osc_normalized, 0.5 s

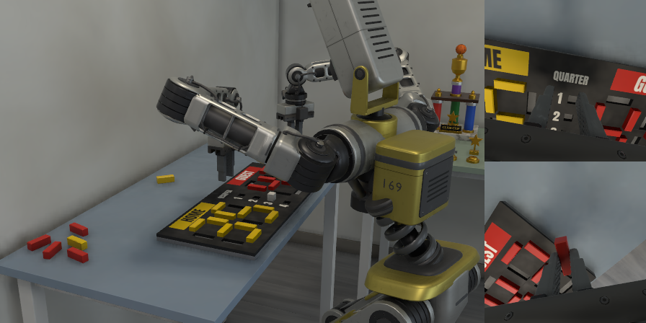R 457 -232 101, 0 0 -100, -25 -97 0, 15. L 423 100 83, 1 -1 -100, 31 -95 1, 33. Base. Camera -615 1091 592, 67 -68 -31, -71 -70 0

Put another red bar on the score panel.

[-0.209, 0.107, -0.016, -0.005, -0.003, -0.384, 1.00, 0.009, 0.762, 0.001, 0.004, 0.005, -0.064, 0.40, 0.000, 0.000, 0.000]
